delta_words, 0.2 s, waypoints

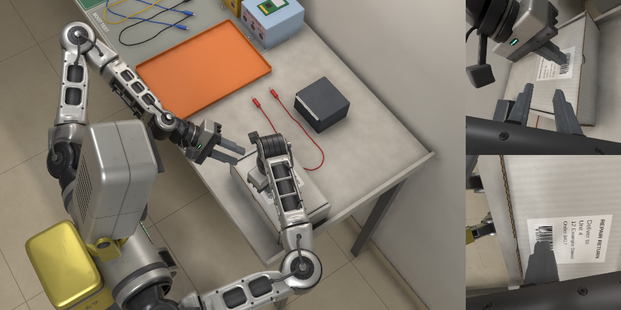R 88 1349 635, 0 100 0, 76 0 66, 0. L 5 1287 695, 87 46 -16, -49 82 -30, 30. Base. Camera 1450, 0 88 48, 100 0 0

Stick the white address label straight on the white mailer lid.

R left 2 down 12 tipaway 0 L away 1 tipaway 0 B500500500
